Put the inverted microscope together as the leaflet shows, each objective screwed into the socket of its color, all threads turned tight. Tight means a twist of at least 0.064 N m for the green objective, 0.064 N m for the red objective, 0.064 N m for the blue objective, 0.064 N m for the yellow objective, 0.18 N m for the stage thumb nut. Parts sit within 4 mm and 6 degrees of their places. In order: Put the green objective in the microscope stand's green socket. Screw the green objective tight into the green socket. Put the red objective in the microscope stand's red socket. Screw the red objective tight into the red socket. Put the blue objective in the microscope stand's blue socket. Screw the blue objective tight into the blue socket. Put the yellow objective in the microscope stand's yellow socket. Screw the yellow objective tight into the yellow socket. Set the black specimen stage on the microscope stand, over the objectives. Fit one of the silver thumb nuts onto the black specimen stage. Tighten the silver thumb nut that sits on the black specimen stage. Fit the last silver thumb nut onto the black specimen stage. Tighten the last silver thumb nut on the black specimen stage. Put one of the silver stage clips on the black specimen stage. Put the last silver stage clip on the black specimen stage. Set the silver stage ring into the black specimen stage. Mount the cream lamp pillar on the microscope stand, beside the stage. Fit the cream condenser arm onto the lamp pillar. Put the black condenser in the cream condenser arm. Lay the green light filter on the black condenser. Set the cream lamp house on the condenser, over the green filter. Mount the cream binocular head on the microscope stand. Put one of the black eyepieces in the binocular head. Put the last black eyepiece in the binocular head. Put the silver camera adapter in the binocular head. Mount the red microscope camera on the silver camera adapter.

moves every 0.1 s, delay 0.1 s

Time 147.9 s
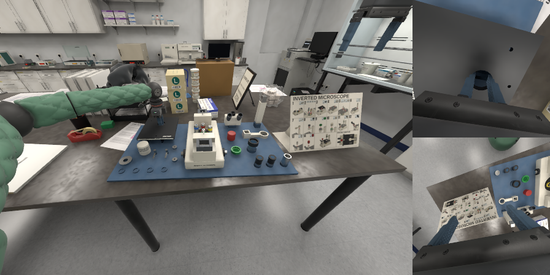C537 R627512384500600500400500498110e662474261 L432614434500600501496499600027e353548334 E499536

L543455484e523482516
L545456483e525479516
L546461482e527482517
L548469481e529489518
L552474480e533490520
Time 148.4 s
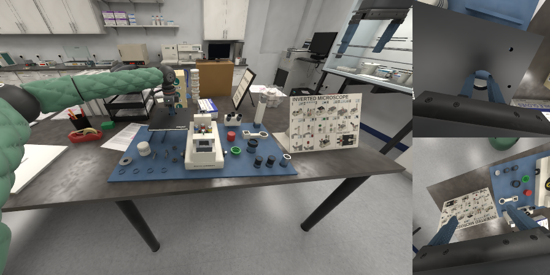C537 R627513384500600500400500498110e662474261 L455594426500600501496499600027e361538339 E499536

L555482479e536493521
L555488479e536496520
L553493479e537499520
L546495481e533500517
L535496485e528501514
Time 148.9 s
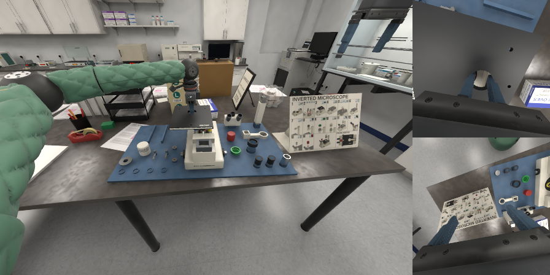C537 R627513384500600500400500498110e661474261 L486587414500600501496499600027e378533348 E499536

L523496490
L510496494
L502496497
hold
hold
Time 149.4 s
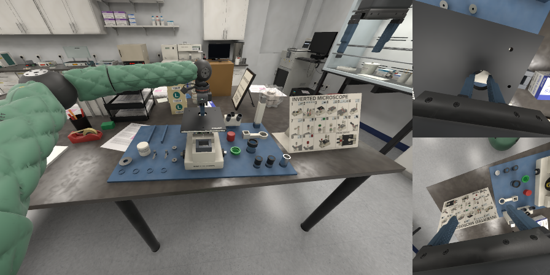C537 R626513384500600500400500498110e661474261 L495587411500600501496499600027e382533350 E499536

hold
hold
hold
hold
hold
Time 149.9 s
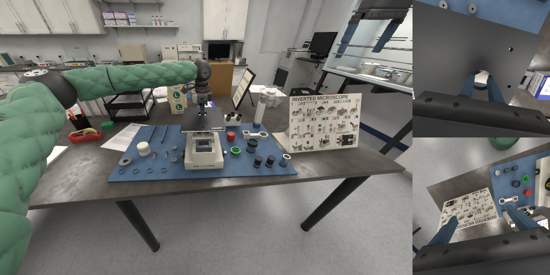C537 R627513384500600500400500498110e661474261 L495587411500600501496499600027e382533350 E499536

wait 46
L499496498
L499497498
L499498498498500500500
L499499498
L499501498
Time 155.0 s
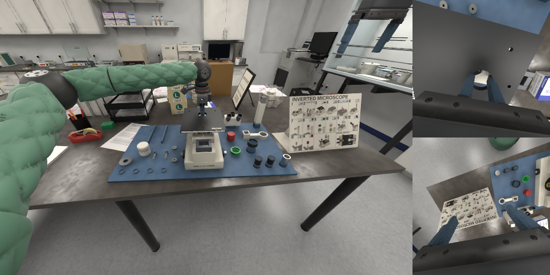C537 R627513384500600500400500498110e661474261 L495588411500600500496500600027e383533350 E499536

L499503498
L499505499
L499507499
L499508498
L499507498
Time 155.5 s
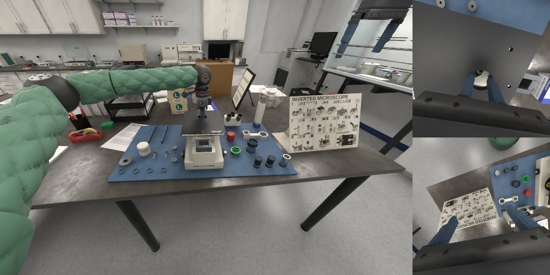C537 R627513384500600500400500498110e661474261 L495593411500600500496500600027e383536351 E499536

L499504498
L499501498
L499500498
hold
hold
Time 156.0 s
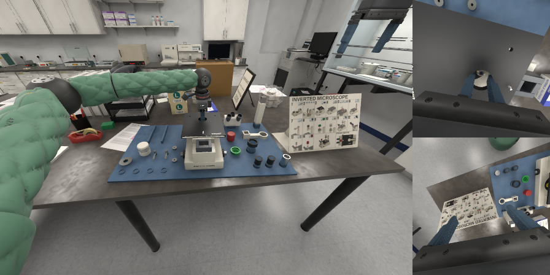C537 R627513384500600500400500498110e661474262 L495595411500600500496500600027e383538351 E499536

hold
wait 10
L499500498499500500490
L499500498499500500490
L499500498499500500490
L499499499
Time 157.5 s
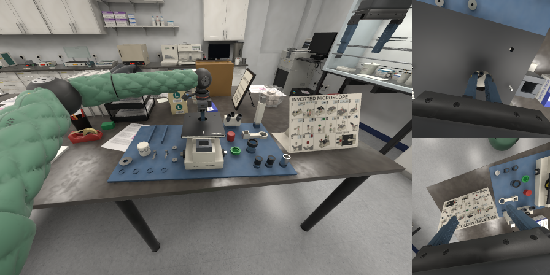C537 R627513384500600500400500498110e661474262 L495595411500600499496501600016e383538352 E499536

hold
hold
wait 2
L499495499e507499503
L499491499e506496502
L498483498
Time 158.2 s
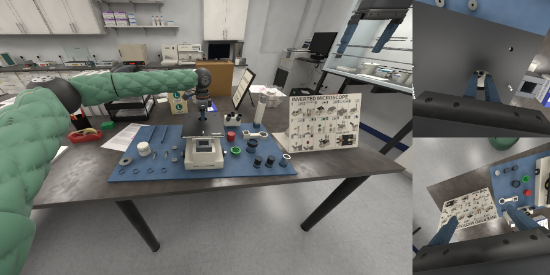C537 R627513384500600500400500498110e661474262 L495594411500600499496501600016e383537351 E499536

L496478497500500500528
L489476494
L479479490
L466486485e475497487
L457494480e466501482
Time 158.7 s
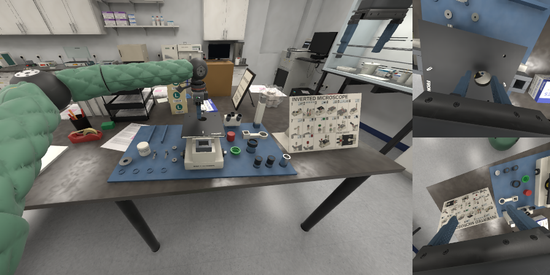C537 R626513384500600500400500498110e661474262 L486584407500600499496501600044e375532347 E499536

L452503478e460507478
L451511477501500500500e461511477
L458523480e467516480
L466534484e475521485
L474545488e481524489
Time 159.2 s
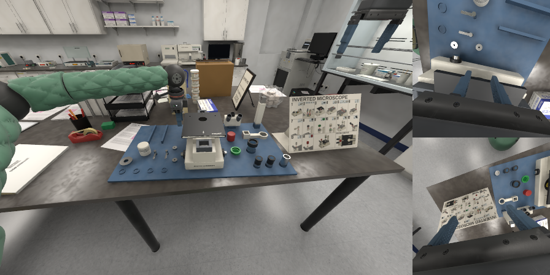C537 R627513384500600500400500498110e662474262 L466591398500600500496500600044e357536336 E499536

L479552490e487527493
L485551492e491528496
L488545494e495523498
L492534495
L495522496
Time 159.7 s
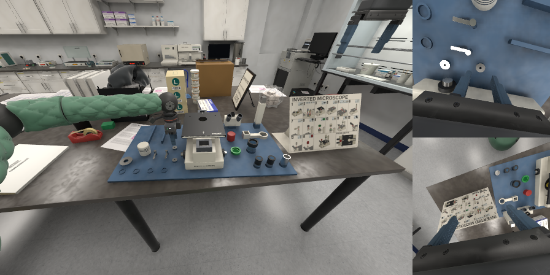C537 R627513384500600500400500498110e662474262 L457617394500600500496500600044e348547331 E499536

L497510498
hold
hold
hold
L499502499
L499505499
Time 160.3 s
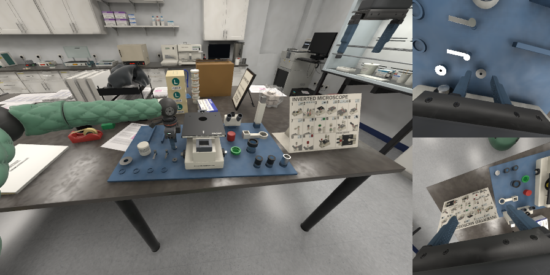C537 R627513384500600500400500498110e662474262 L456622394500600500496500600044e348551330 E499536

L499509498
L499511498
L499511499
L499508499500500500460
L500504499500500500460
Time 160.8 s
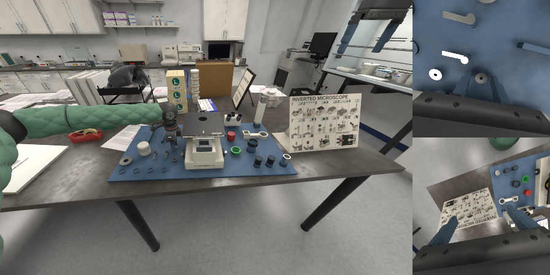C537 R627513384500600500400500498110e662474262 L456627394500600500496500600044e348554331 E499536

L500501499500500500460
L499499499500500500468
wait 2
L499498499
L499494499
L500488499500499499500
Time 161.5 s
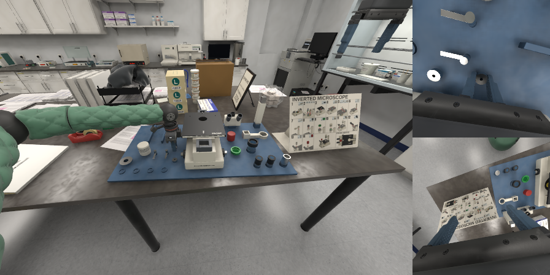C537 R627513384500600500400500498110e662474262 L456628394500600500496500600023e348554331 E499536

L500476499500497499500e503489502
L501464500500495500500
L504451503500489500500
L507443506500483500500
L510441509500474500500e515474510
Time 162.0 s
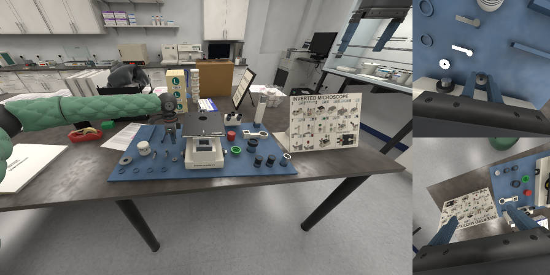C537 R627512384500600500400500498110e662474262 L457613395500600500487500599023e348546330 E499536

L513444511500467500500e520472513
L516454513500460500500e523476515
L518466515500455500500e525481516
L519480516500452500500
L520490517500450500500
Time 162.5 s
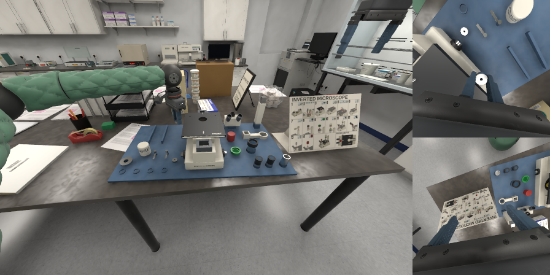C537 R627513384500600500400500498110e662474262 L465588401500600500430500571023e356533335 E499536

L520496517500448500500e528494518
L521497517501447500500e529491517
L521497517501448500500e528494516
L521497517501447500500e529495516
L520498517500447500500e529495515
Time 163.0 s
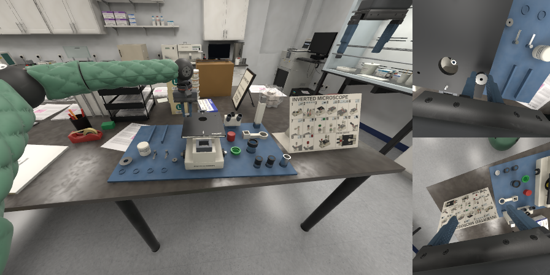C537 R627513384500600500400500498110e662474262 L476586411500600500401500485023e369528342 E499536

L521498518500447500500e531495515
L521498517501447500500e532496515
L520497517501449500500e531494513
L519496516501451500500
L516497514501457500500
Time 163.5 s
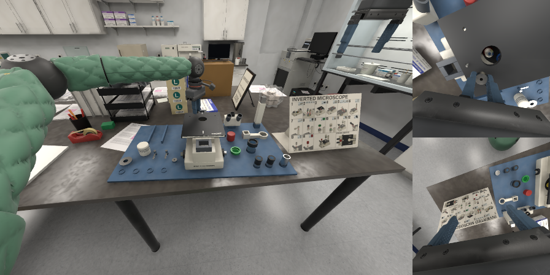C537 R627513384500600500400500498110e661474262 L489585422500600500466499406023e386522349 E499536

L512498510501467500500
L508498506500477499500e518500507
L504498502500488499500
L500498500
hold
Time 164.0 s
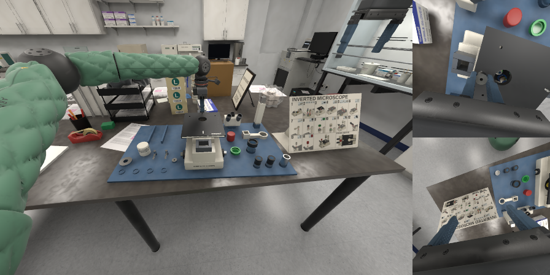C537 R626513384500600500400500498110e661474262 L494585426500600500510500401023e391521351 E499536

hold
L499499499
L499500499
L498501498
L498502498
L498504499
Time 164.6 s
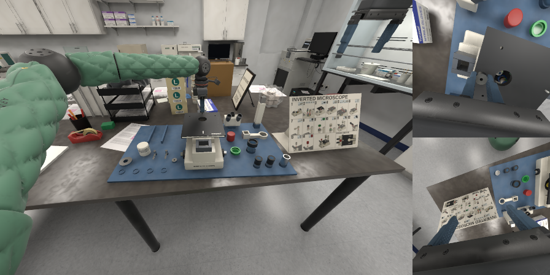C537 R627513384500600500400500498110e661474262 L494586426500600500510500401023e391521351 E499536

L498505499
L499506499
L499505498
L499504498501500500500
L499502499501504500500
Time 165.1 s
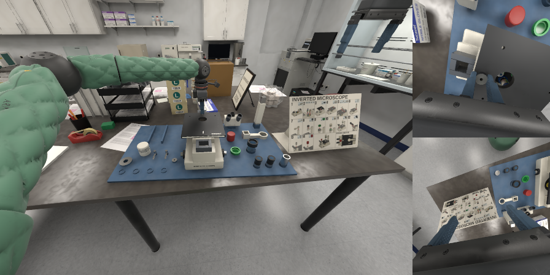C537 R627513384500600500400500498110e661474262 L494589426500600500510500401023e391523352 E499536

L499500499500523500500
L499500499500544500500e505513505
L499500499500554500500
L499500499500556500500e505514505
L499500499500557500500
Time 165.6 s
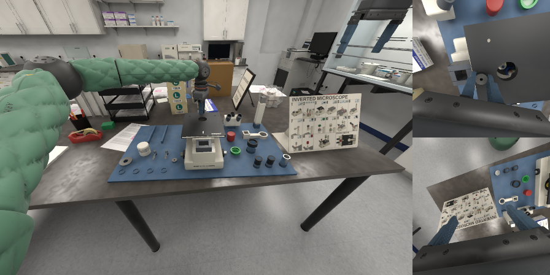C537 R627513384500600500400500498110e661474262 L494589426500600500458500409023e390526352 E499536

L499500499500556500500e506513505
L499500498500556500500
L499500498501556500500e506512505
L499500498500557500500
L498500498500556501500e507512505
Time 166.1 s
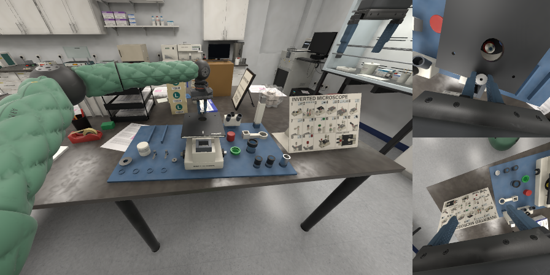C537 R627513384500600500400500498110e661474262 L494589426500600500400500491023e389530353 E499536

L498500498500557501500
L498500498500556501500e506511504
L498500498500557500500
L498500499500557501500e507509504
L497500499500556501500
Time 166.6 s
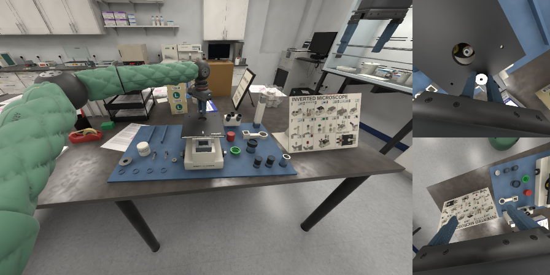C537 R626513384500600500400500498110e661474262 L494589426500600500451500587023e389535354 E499536

L497500499500556500500e507508504
L497500499500557500500
L497500499501557501500e507509504
L497500499501556500500
L497500500500557500500e507508504
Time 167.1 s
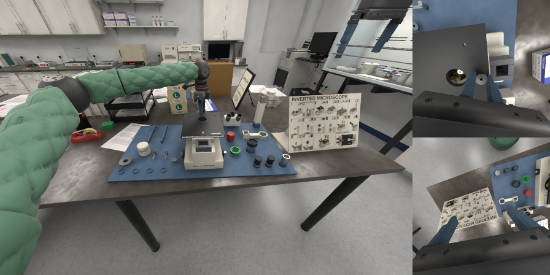C537 R626513384500600500400500498110e661474262 L494589426500600500540500591023e388538354 E499536

L497500500500558500500
L498500500501558500500e506507503
L498500500501557500500
L498500500501556500500e507509504
L498500500501556500500
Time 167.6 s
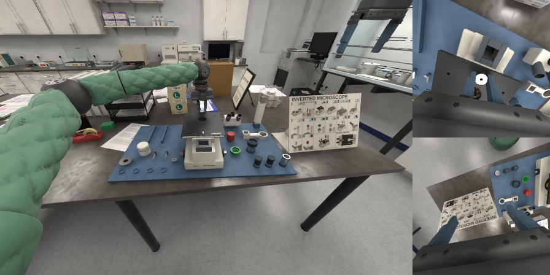C537 R626513384500600500400500498110e661474262 L494589426500600500600500501023e389541355 E499536

L498500500501554500500e506505503
L498499500501535500500
L498499500501513500500
hold
hold
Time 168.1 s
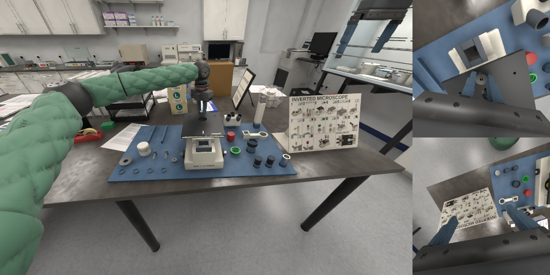C537 R627513384500600500400500498110e661474262 L494590426500600500582500443023e388541355 E499536

L499500500501500500512
hold
hold
hold
L499497498500496500500
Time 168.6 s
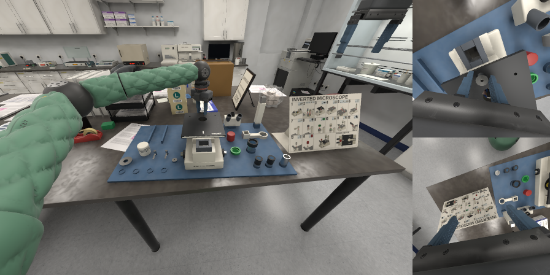C537 R627513384500600500400500498110e661474262 L494590426500600500582500443035e389542354 E499536

L499497498500477500500
L499497498500456500500e506501502
L499498499500446500500
L499498499500444500500e508498503
L499499499500444500500
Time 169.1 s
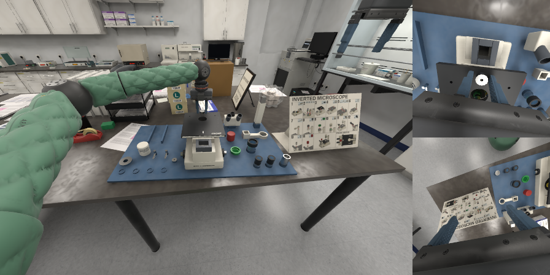C537 R627513384500600500400500498110e661474262 L494590426500600500599500513035e389540354 E499536

L499499499500443500500e508498503
L499499499500443500500
L499498499501444500500e508498503
L499499498501444500500
L499498498500444500500e507497502
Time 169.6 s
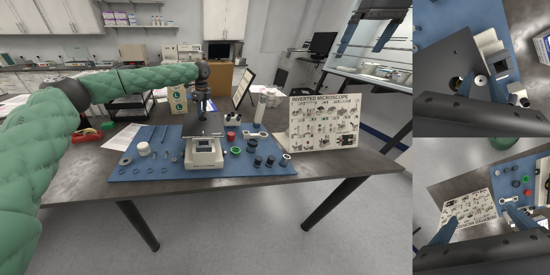C537 R627513384500600500400500498110e661474262 L494590426500600500547500588035e389538354 E499536

L499498499500444499500
L499498499500444499500e506498502
L499499499500443500500
L499498499500444500500e509496503
L499499498500445500500
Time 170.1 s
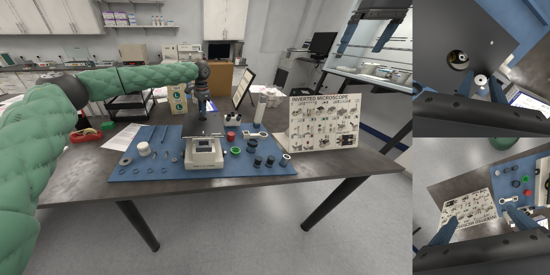C537 R627513384500600500400500498110e661474262 L494590426500600500448500585035e389535354 E499536

L499498498500443500500e507497502
L499498499500443500500
L499498499500445499500e507497502
L499499499500444499500
L499498499500444500500e508496502
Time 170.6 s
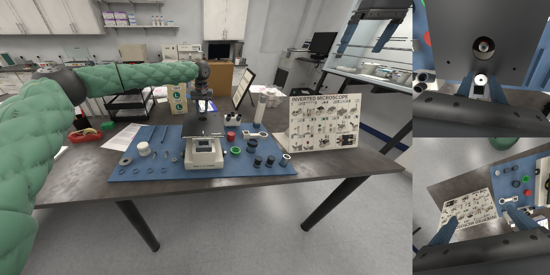C537 R627513384500600500400500498110e661474262 L494590426500600500400500498035e389531353 E499536

L499498499500443500500
L499498498501444500500e508495502
L498499498500444500500
L499498499500444500500e507495501
L499498499500444499500
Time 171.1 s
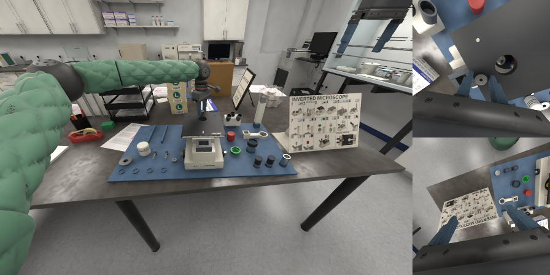C537 R627513384500600500400500498110e661474262 L494590426500600500451500413035e390527352 E499536

L499498499501447500500e509494502
L498499499500467500500
hold
hold
L499499499501500500465
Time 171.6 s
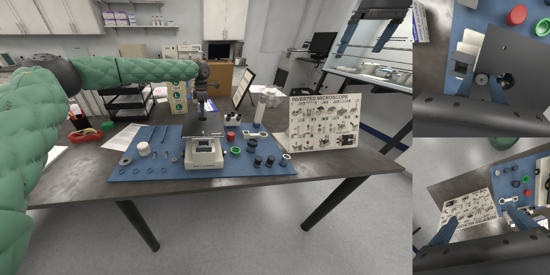C537 R627513384500600500400500498110e661474262 L494590426500600500510500401035e390524352 E499536

hold
hold
hold
hold
hold
L499498499500504500500
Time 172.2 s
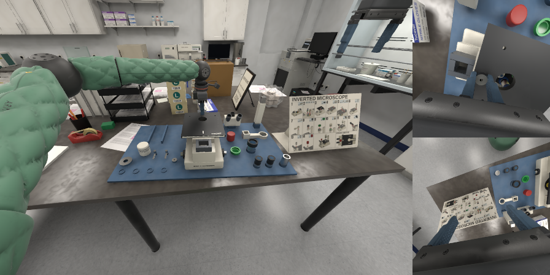C537 R627513384500600500400500498110e661474262 L494590426500600500511500401023e390524352 E499536

L499498499500523500500e506507504
L499498499500544500500
L499498499500555500500e505514505
L499498499500556500500
L499498499500556500500e506512505
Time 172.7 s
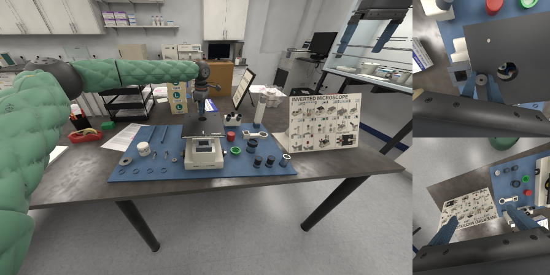C537 R627513384500600500400500498110e661474262 L494590426500600500457500410023e390526352 E499536

L499498499500556500500
L499498499500556500500
L499498499500555500500e507511505
L498498499500557500500
L498498499500556500500e507511505
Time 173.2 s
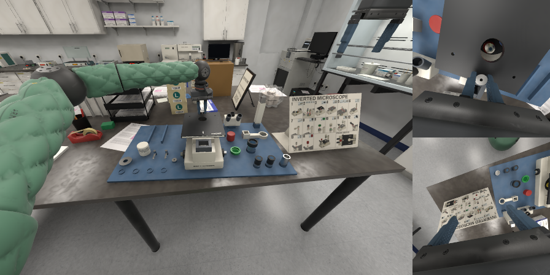C537 R627513384500600500400500498110e661474261 L494590426500600500400500491023e389531353 E499536

L498498499500556501500
L498498499500556501500e507509504
L498498499500556500500
L498498499500556500500e507509504
L498498499501556500500
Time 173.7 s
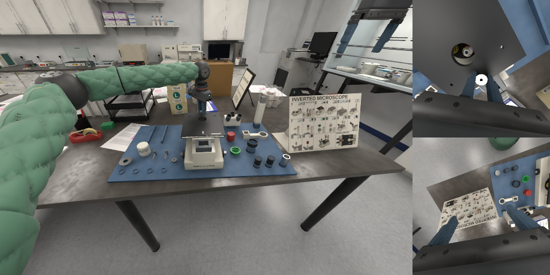C537 R626513384500600500400500498110e661474262 L494590426500600500442500582023e389535353 E499536

L498498499501556500500e507508504
L498498499500555501500
L498498499500556501500e508507504
L498498499501556500500
L498498499501557500500e507507504
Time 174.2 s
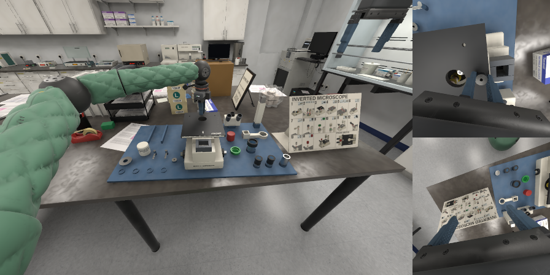C537 R626513384500600500400500498110e661474262 L494590426500600500541500591023e389538354 E499536

L497498500500557500500
L498497500500557500500e508507504
L498497500501556500500
L498497500501556500500e508506504
L498497500501556500500
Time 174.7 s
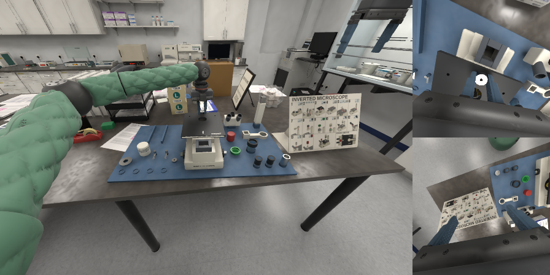C537 R626513384500600500400500498110e661474262 L494590426500600500600500510023e388541354 E499536

L498497500501553500500e508505504
L498497500500534500500
hold
L499497500501502500500
hold
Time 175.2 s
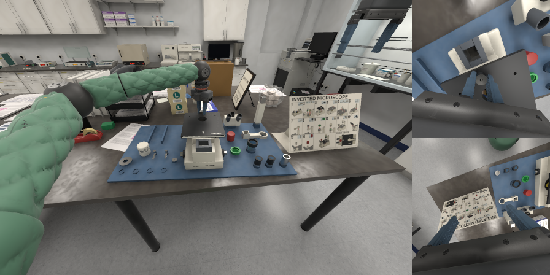C537 R626513384500600500400500498110e661474262 L494590426500600500582500443023e388542354 E499536

hold
L498497500501499500512
hold
hold
L500499498500500500500
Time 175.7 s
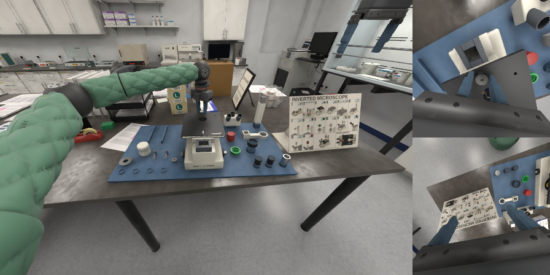C537 R627513384500600500400500498110e661474262 L493590426500600500582500443035e388542354 E499536

L500499498500496500500
L500498499500477500500
L499498499500456500500e508498503
L499499498500446500500
L499498498501444500500e506499502
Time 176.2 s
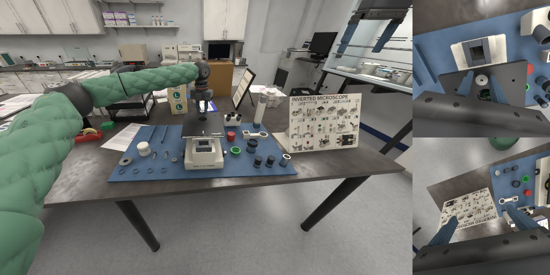C537 R627513384500600500400500498110e661474262 L494590426500600500598500483035e389541354 E499536

L499499499500444500500
L499498499500443499500e506498502
L499499499500443499500
L499498499500443500500e507496502
L499499498500444500500
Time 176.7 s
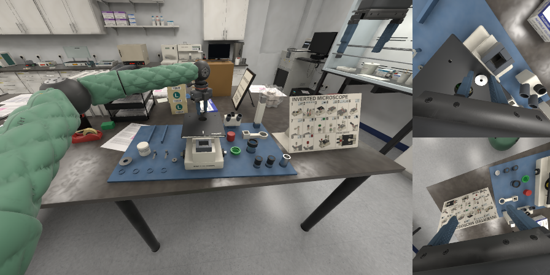C537 R627513384500600500400500498110e661474262 L494590426500600500572500569035e388539354 E499536

L499498498500445500500
L499498499500444500500e508499503
L499498499500443500500
L499498499500443500500e509496503
L499499499500444500500
